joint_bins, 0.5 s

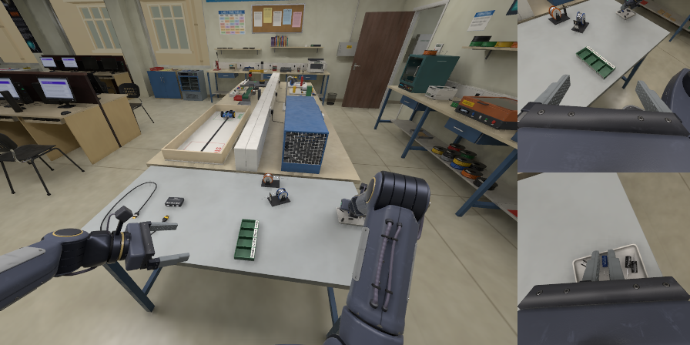R joints 21 40 -26 86 62 4 116, 552 -591 29, 55 -39 -74, -58 -81 0, 13. L joints 2 5 -8 118 48 55 70, 411 127 226, 29 -80 -53, -94 -35 3, 110. Torso joints 503. Base. Camera 58 -22 683, 79 -19 -58, -24 -97 0

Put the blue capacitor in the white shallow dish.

63 91 60 167 108 147 155 124 128 128 128 128 128 128 128 255 128 128 128 128
